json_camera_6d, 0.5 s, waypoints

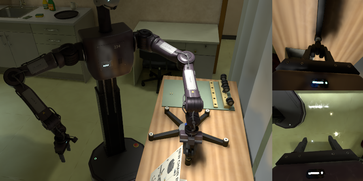R -414 380 1446, 4 82 58, -15 58 -80, 75. L 281 323 1293, 2 90 44, 99 5 -14, 41. Base. Camera 1127, -4 -82 -58
{"right": {"position": [-0.414, 0.380, 1.446], "rotation": [0.988, 0.055, -0.142, -0.147, 0.576, -0.804], "gripper": 0.075}, "left": {"position": [0.281, 0.323, 1.293], "rotation": [0.149, -0.435, 0.888, 0.989, 0.050, -0.141], "gripper": 0.041}, "base": [0.000, 0.000, 0.000]}

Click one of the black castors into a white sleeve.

{"right": {"position": [-0.414, 0.380, 1.446], "rotation": [0.988, 0.056, -0.141, -0.147, 0.575, -0.805], "gripper": 0.075}, "left": {"position": [0.282, 0.343, 1.307], "rotation": [0.149, -0.437, 0.887, 0.989, 0.050, -0.141], "gripper": 0.031}, "base": [0.000, 0.000, 0.000]}
